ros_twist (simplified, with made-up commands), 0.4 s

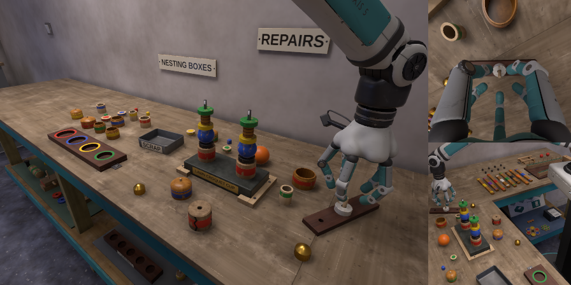R 704 -272 76, 0 1 -100, 33 -94 -1, 52, tips 0 -34 147, 32 -10 146, 20 27 146, -20 28 147, -32 -10 146. Base. Camera 232 -396 387, 57 69 -45, 77 -64 -1

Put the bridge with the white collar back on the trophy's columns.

twist: {linear: {x: -0.003, y: 0.001, z: -0.024}, angular: {x: 0.00, y: 0.00, z: 0.00}}
gripper: {position: 0.035}
thumb: {thumb_x: 0.000, thumb_y: 0.018, thumb_z: 0.000}
index: {index_x: -0.010, index_y: 0.002, index_z: 0.000}
middle: {middle_x: -0.006, middle_y: -0.011, middle_z: 0.000}
ring: {ring_x: 0.008, ring_y: -0.014, ring_z: 0.000}
little: {little_x: 0.013, little_y: 0.002, little_z: 0.000}
cmd_vel: {linear: {x: 0.000, y: 0.000}, angular: {z: 0.000}}
